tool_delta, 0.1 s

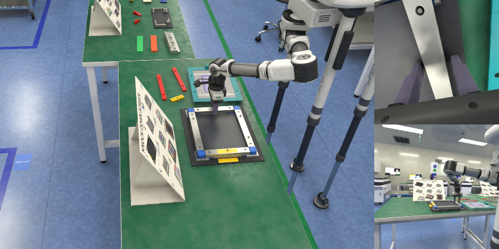R 170 1075 1361, 0 100 0, -14 0 99, 42. Base. Camera 1905, 3 65 76, 100 -5 0

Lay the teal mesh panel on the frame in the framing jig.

R500500490
